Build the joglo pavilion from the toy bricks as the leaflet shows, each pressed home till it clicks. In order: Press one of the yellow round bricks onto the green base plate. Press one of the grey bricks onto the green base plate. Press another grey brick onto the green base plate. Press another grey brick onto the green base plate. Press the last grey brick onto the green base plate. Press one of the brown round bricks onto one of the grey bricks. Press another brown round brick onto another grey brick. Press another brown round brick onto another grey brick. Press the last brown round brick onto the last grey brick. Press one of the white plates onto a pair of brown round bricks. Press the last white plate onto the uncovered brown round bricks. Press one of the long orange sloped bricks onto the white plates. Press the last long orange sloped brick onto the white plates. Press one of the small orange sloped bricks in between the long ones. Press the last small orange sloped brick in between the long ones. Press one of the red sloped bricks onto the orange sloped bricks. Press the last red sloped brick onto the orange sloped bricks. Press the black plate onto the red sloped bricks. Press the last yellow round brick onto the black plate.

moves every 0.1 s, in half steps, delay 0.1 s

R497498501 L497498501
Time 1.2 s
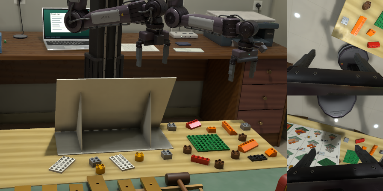C520 R516620660500600500584500555110e438589700 L613640696500600500416500445110e543587753

L492508510501500503500
L475546544507496509500
R497500501 L445600599518492520500
L407642655529486532500
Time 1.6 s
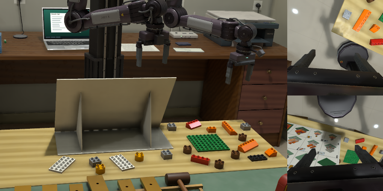C520 R516620660500600500584500555110e438589700 L609648703495600504417498444110e541588755

L374652692533484538500
L358632701531484537500
L368594673526486533500
L409552614518490521500
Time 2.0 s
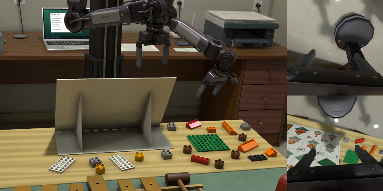C520 R515620660500600500584500555110e438589700 L582679745466591525427490433110e530588766

L459518549
L493502508502498501500
L501498498
hold
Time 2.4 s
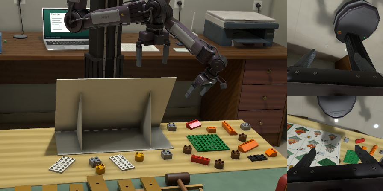C520 R516620660500600500584500555110e438589700 L573683755459587528430489430110e526588770

hold
hold
hold
L498496499
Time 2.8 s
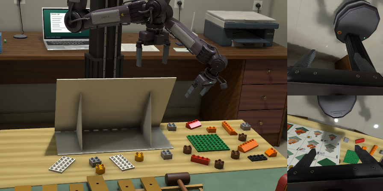C520 R515620660500600500584500555110e438589700 L573683755459587528430489430110e526588770

hold
hold
hold
R498498499
R506494496497496497500
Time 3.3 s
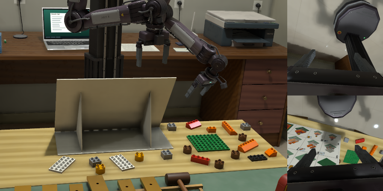C520 R516620660500600500584500555110e438589700 L573683755459587528430490430110e526588770

R522488491488488493500
R543478486479478488500
R562468482472468483500
R578458486466458481500
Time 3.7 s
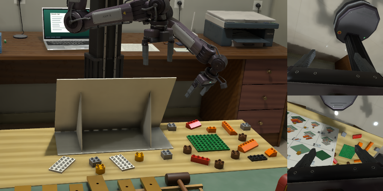C520 R523616657507599489576502565110e438588695 L573683755459587528430489430110e526588770

R591452495461448477500
R598448511458438476500
R595450531458430476500
R585462553461424479500e511474423
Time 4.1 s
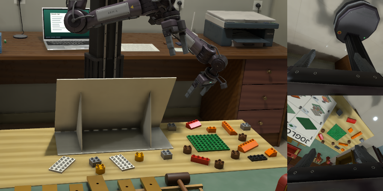C520 R544606657533589468544516588110e440586680 L574683755459587528430489430110e526588770

R566480571462418486500e513466418
R538506582468414495500e508456414
R504534582473414505500e501450415
R466558570479418516500e497444420
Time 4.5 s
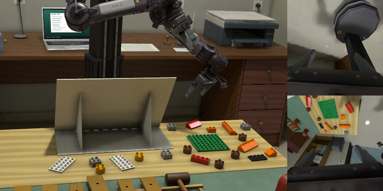C520 R557604673558577475487539591110e443578661 L574683755459587528430489430110e526588770

R429578553484424526500e495438426
R398588529487432536500e493434433
R376586501490444543500e492436442
R364576482495454547500e491438448
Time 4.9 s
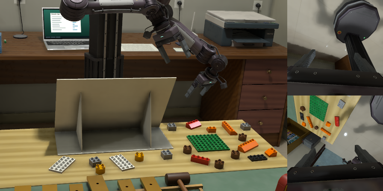C520 R540621682548588495434540563110e441564644 L573683755459587528430489430110e526588770

R359562467497464548500e491440456
R364546459496474545500e490446464
R381530458498482540500e493454474
R400518463498490533500e494464481
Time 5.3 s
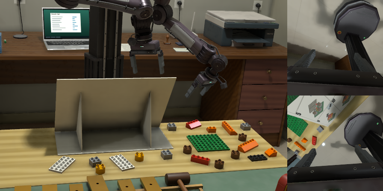C520 R510634674516599500411515543110e438552635 L573683755459587528430490430110e526588770

R427510473499494525500e496474488
R456504486501496515500e498484493 L497500501
R481500495500498506500
hold
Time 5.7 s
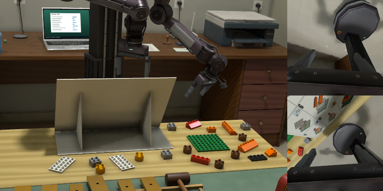C520 R497636669500600500408500539110e437545631 L573683755459587528430490430110e526587770

hold
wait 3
R499498504
hold
hold
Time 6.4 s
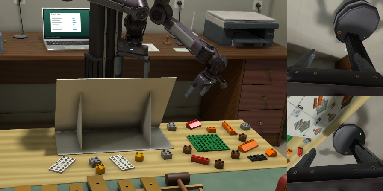C520 R497636669500600500408500539110e437545631 L573683755459587528430490430110e525587770

hold
B503500505
B509499516
B516498530
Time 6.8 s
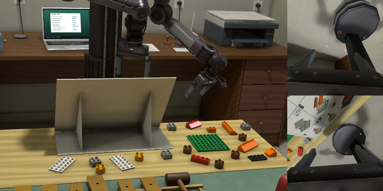C520 R498636669500600500407500538110e438545631 L573683755459587528431490429110e526587770

B523497542
B529497552
B534497561
B538497567
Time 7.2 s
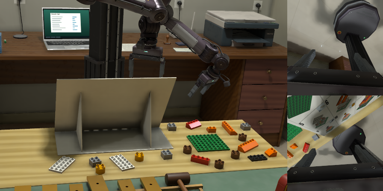C520 R514636662500600500403500524110e456545618 L576683759455587522441490420110e527588767

B540496571
B540496573
B540497573
B538497569
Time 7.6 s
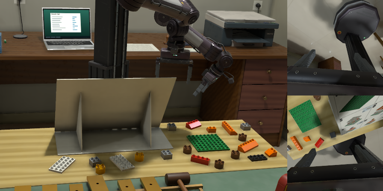C520 R540636657500600500400500502110e493545602 L580683765451587511460490409110e529588763

B535497563
B530497555
B525498545
B518498533
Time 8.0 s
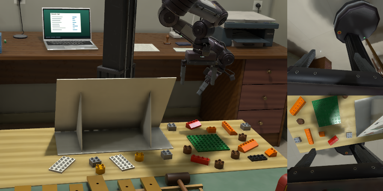C520 R563636658500600500401500484110e529545595 L582683771450587502478490403110e533587759

B511499521
hold
hold
hold
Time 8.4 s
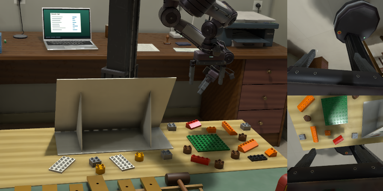C520 R569636659500600500402500478110e542545594 L582683773450587499483489402110e534587758

hold
hold
hold
hold
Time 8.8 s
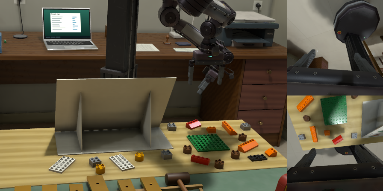C520 R569636659500600500402500479110e542545594 L582683773450587499483490402110e534587759

hold
hold
hold
hold
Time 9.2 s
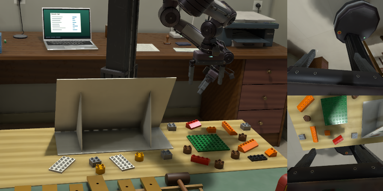C520 R569636659500600500402500478110e542545594 L582683773450587499483490402110e534587759

R500508500e500508500 L500506500e503508501
R500520500e500520500 L500520500e503522501
R498532501e500534500 L498534501e503536501
R497544499e500542500 L498544501e504542499
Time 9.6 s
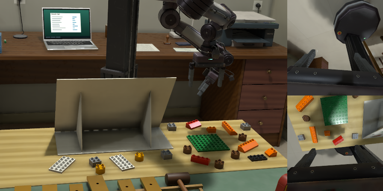C520 R569639659500600500402500479110e542547594 L582686773450587499483490402110e534590759

R497554499e498546501 L500552500e510544500
R497548499e498544501 L499548498e506542501
R498538501e500540500 L497538499e500540500
R498534501e502538499 L498534501e500540500
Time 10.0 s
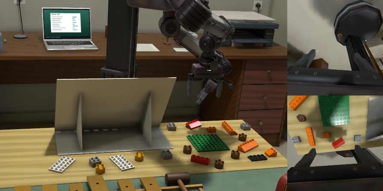C520 R569650659500600500402500478110e542557594 L582697773450587499483490402110e535599759

R498538501e500540500 L497538499e503540501
R497540499e500540500 L498540501e503540501
R497540499e500540500 L500540500e503540501
R498536501e502538499 L500536500e502540499
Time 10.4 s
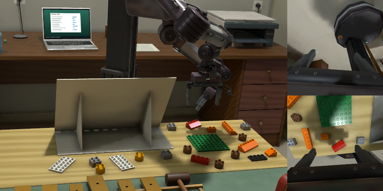C520 R569659659500600500402500478110e542566594 L582706773450587499483490402110e535608759

R498532501e502536499 L498534501e500540500
R498524501e502534499 L497526499e494538502
R499512498 Le496522501
hold
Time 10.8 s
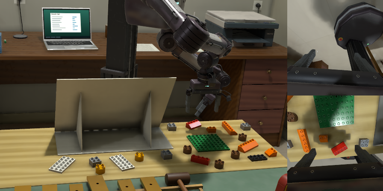C520 R569666659500600500402500478110e542575594 L582713773450587499483490402110e534617759

hold
hold
R498500501
R497500499500500500460 L500500500
R497498485500498500460
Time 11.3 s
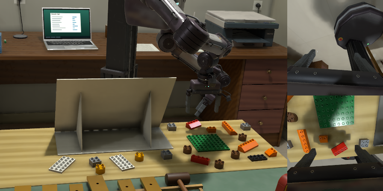C520 R569666659500600500402500478110e542575594 L582713773450587499483490402110e534617758

R496498466502498499460
R493496437503496501500
R489494410504494502500
R487494393506492501460
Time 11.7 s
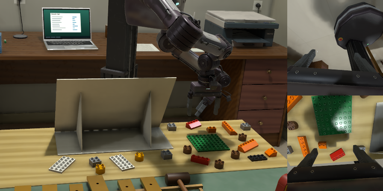C520 R568665649499600502403500476093e536572589 L582713773450587499483489402110e534617758

R484496385506492501464
R473494383506492501500
R461494386506494501500
R438496399
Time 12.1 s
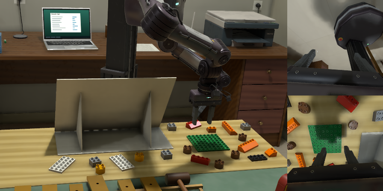C520 R563664623498600506405500470050e515563579 L582713773450587499483490402110e534617758

R415496415
R401496427497502499500
R394498434497504499500
R392500438497504499500
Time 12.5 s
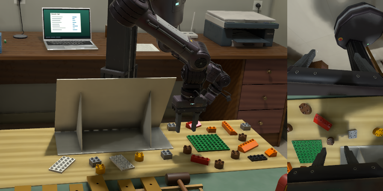C520 R545663604498600506404500471050e492553577 L582713773450587499483490402110e534617758

R392504441497504499500
R392508441497504499500
R392510441497504499500e432460532
R392512441497504499500
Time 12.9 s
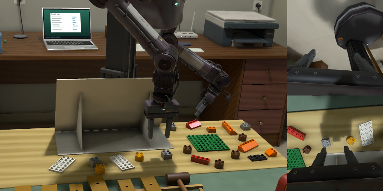C520 R520665590499600504404500473050e472541582 L582713773450587499483490402110e534617758

R393512443497504499500
R392514441497502499500
R394518442496502498500
R399518445494504499500e488488511
